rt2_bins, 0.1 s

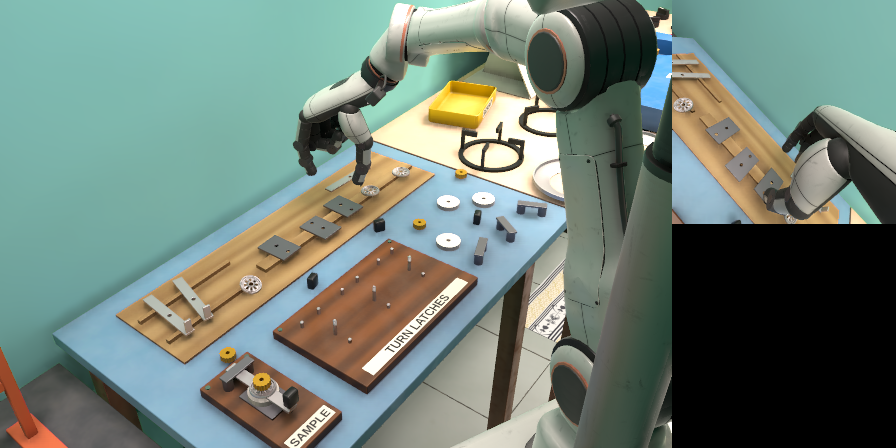R 685 50 108, 1 0 -100, 77 64 0, 45, tips 21 20 176, 21 112 178, 9 62 105, -14 57 94, -30 55 85. Base. Camera -288 490 736, 75 -34 -57, -44 -90 -4

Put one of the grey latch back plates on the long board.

0 127 130 128 128 128 132 170 128 128 128 128 128 128 128 128 128 128 128 128 128 128 128 128 128 128
